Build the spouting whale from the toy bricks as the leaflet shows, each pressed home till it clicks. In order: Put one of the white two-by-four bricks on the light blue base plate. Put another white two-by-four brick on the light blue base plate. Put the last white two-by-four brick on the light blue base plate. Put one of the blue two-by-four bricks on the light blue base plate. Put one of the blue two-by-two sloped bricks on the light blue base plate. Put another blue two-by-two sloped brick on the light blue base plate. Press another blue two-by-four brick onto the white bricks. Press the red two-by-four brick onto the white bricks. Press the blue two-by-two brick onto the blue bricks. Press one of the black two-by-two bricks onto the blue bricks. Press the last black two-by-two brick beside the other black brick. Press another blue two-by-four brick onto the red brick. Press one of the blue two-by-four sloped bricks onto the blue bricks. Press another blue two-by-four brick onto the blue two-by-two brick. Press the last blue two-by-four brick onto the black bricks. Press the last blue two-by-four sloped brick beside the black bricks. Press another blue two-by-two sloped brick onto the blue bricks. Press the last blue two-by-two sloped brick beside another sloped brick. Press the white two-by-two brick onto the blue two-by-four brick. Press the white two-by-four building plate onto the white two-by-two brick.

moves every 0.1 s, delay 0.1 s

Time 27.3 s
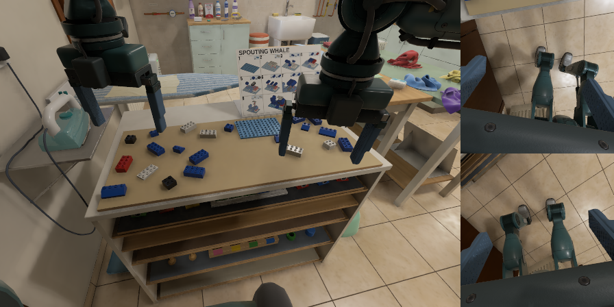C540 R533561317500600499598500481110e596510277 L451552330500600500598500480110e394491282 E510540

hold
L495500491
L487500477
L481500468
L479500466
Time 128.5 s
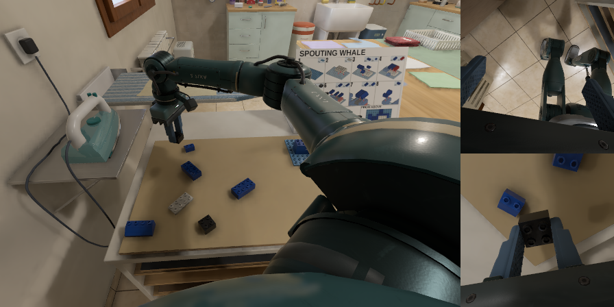C543 R457603378500600501460500408030e527547350 L396551230499600500572500569110e396500154 E455543

R557497506499518500500
R558499506499519500500
R557500506500519500500
R557501506500518500500
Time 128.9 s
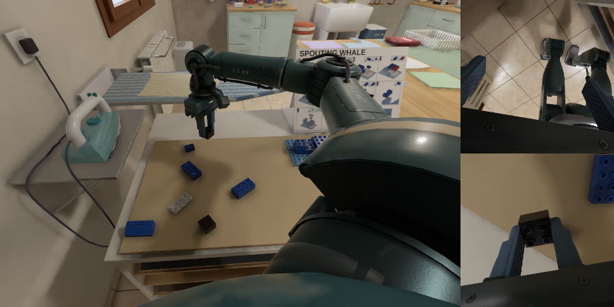C543 R481601380500600500437500422030e549546348 L396551230500600500572500569110e396500154 E455543

R557501506499518500500
R557501506499518499500
R557500506500518499500
R557500506500518500500
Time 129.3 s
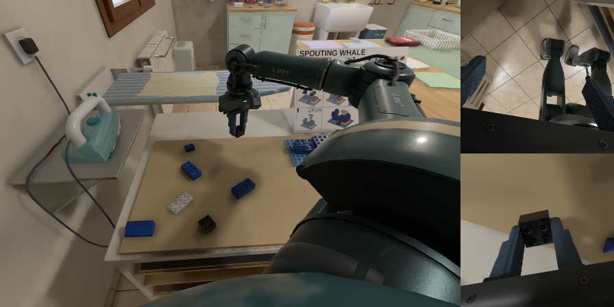C543 R505601383500600500419500442030e568545341 L396551230499600500572500569110e396500154 E455543

R557500506500519500500
R554501506499517500500
R547501505500515500500
R537504504500512500500
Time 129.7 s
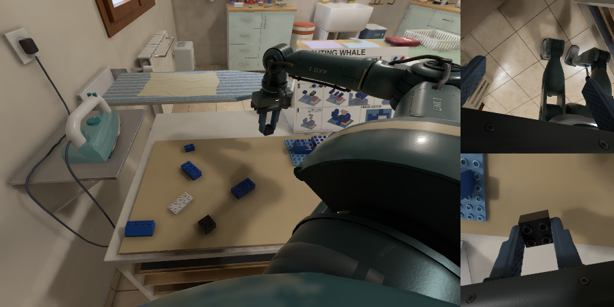C543 R529601385500600500406500465030e582542332 L396551230499600500572500569110e396500154 E455543

R527507503500509500500
R516507502500506500500
R507504501500503499500
R501501500
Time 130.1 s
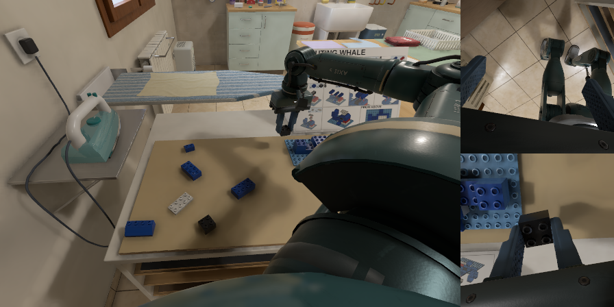C543 R541603386499600500402500478030e587541327 L396551230499600500572500569110e396500154 E455543

hold
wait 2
R500500500
R501500500
hold
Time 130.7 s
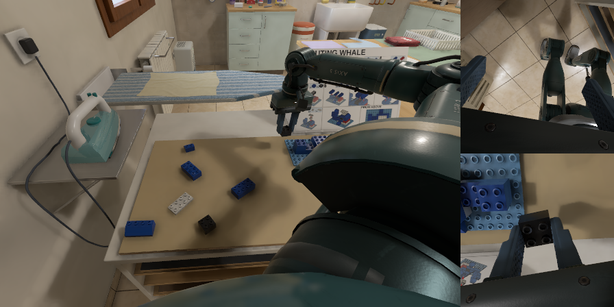C543 R541604386500600500402500479030e587541327 L396551230499600500572500569110e396500154 E455543

hold
hold
B499499495
B497496481
B495493462
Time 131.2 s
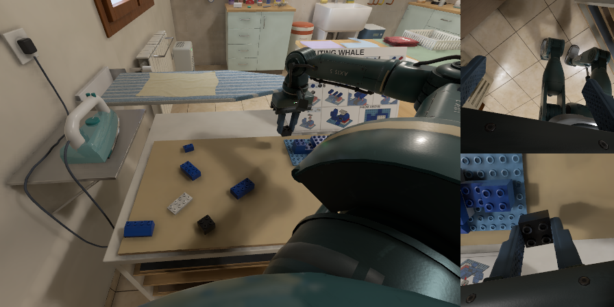C543 R542604386501600500402501479030e587541327 L396551230500600500572500569110e397500154 E455543

R501501500500500501500 B493490448
B492489445
B493491453
B495494470
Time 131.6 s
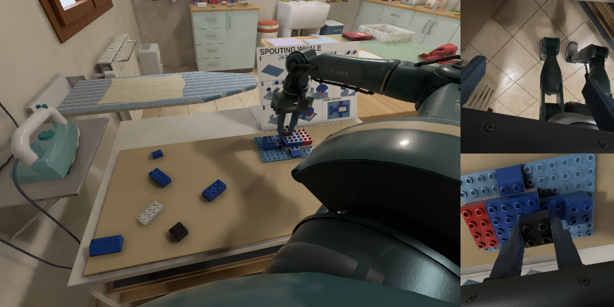C543 R541604386500600500402500479030e585541328 L396551230499600500572500569110e397500152 E455543

hold
R499499500
hold
hold
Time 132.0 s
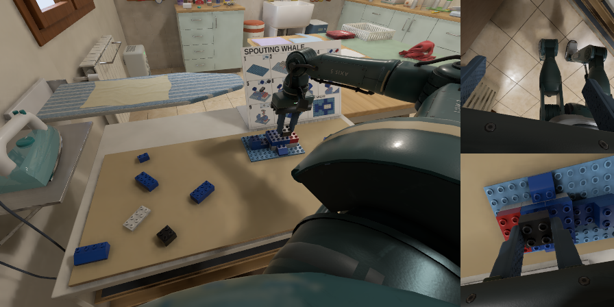C543 R541604386500600500402500479030e588541326 L396551230499600500572500569110e396500154 E455543

hold
R502502502
R503504503
R502506502
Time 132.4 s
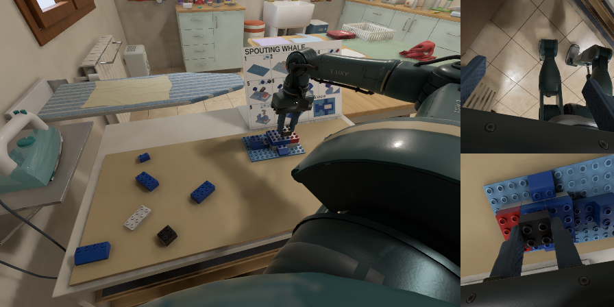C543 R542604386500600500402500479030e587541327 L396551230499600500572500569110e396500154 E455543

R501507500
R500507500
R500507500
R500509500
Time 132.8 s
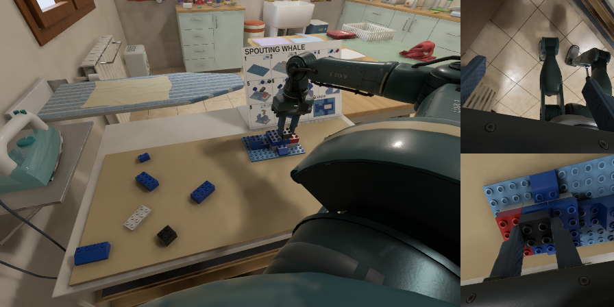C543 R542607386500600500402500479030e587541327 L396551230499600500572500569110e396500154 E455543

R500512500
R500513500499500499500
hold
hold
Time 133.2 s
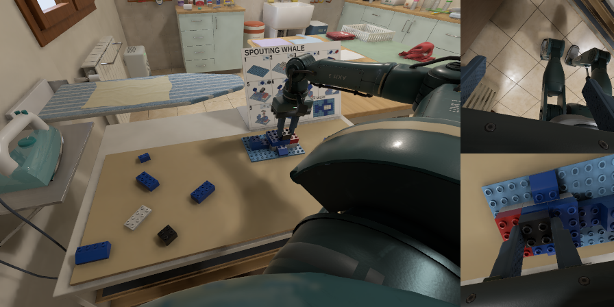C543 R542607387500600500402500479030e587541328 L396551230499600500572500569110e396500155 E455543

hold
R500507500
R500503500
R499502499
R498502499
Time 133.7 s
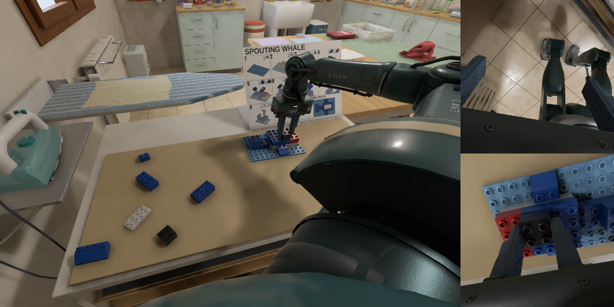C543 R542607387500600500402500479030e587541327 L396551230499600500572500569110e396500154 E455543

hold
R499502500
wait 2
R500506500
R500510500
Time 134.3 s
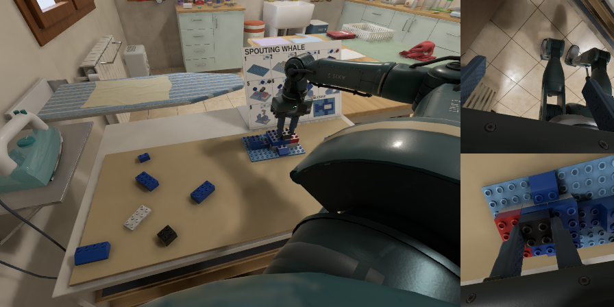C543 R542608386501600500402501479030e587541327 L396551230499600500572500569110e396500154 E455543

R500512500
R500511500
hold
R500512500
hold
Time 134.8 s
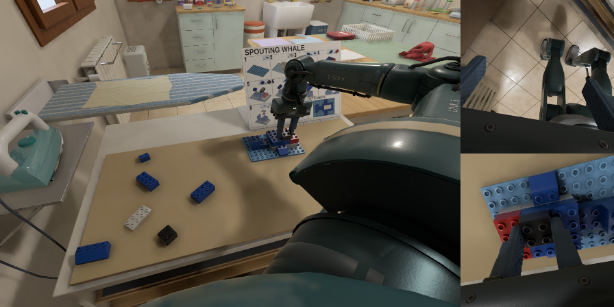C543 R542608387501600500402501479030e587541328 L396551230499600500572500569110e396500155 E455543

hold
R500506500
R500502500500500500511
R500501500
R500500500
hold
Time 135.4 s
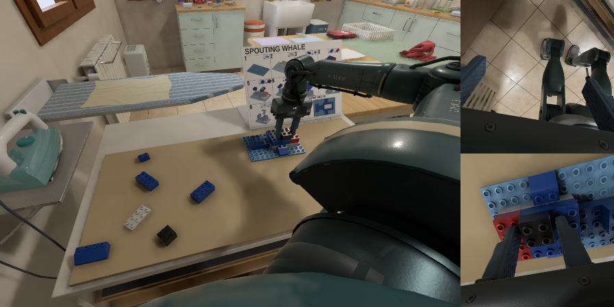C543 R542609386501600500402501479041e587541327 L396550230499600500572500569110e396500154 E455543

R500497500
R500489500
R497481498500499501500
R487479487500497501500
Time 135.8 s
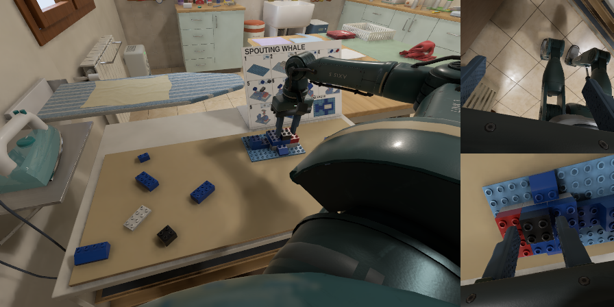C543 R542605386500600500402500479041e587541327 L396551230499600500572500569110e396500154 E455543

R475483475500495500506
R466490466500493500500
R461496462500492500500
R459499460499491500500
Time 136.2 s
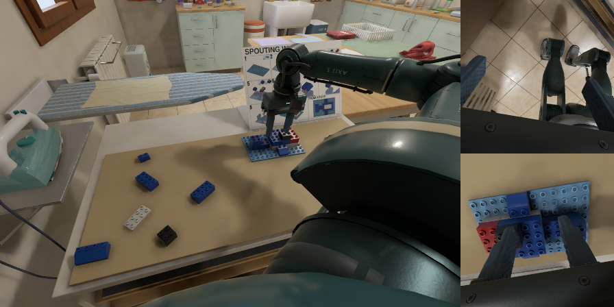C543 R531599376500600501404500471047e588540326 L396551230499600500572500569110e396500154 E455543

R458500459499491500500
R458501459499491500500
R459501460499491500500
R459500460500492500500
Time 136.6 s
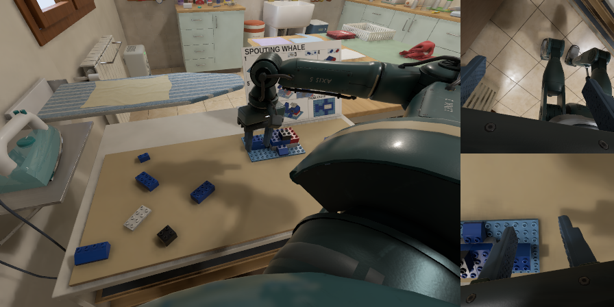C543 R513599359500600500409500459047e584542330 L396551230499600500572500569110e396500154 E455543

R458500459500492500500
R459500459500491500500e467507522
R459500460499491500500e463506522
R459500460499492500500e457505522
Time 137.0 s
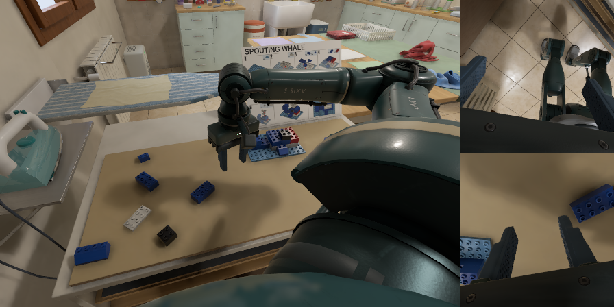C543 R493599340500600500415500447047e569546341 L396551230499600500572500569110e396500154 E455543

R459500459499492500500e451508520
R458500460500491500500e448509518
R459500460500491501500e444508513
R459502459500491500500
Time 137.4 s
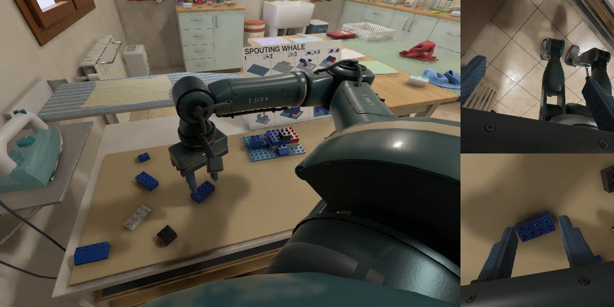C543 R478599325500600500422500438047e553548347 L396550230499600500572500569110e396500154 E455543

R460504460500492500500
R465510466500493500500
R471514472500493501500
R481517482500495501500
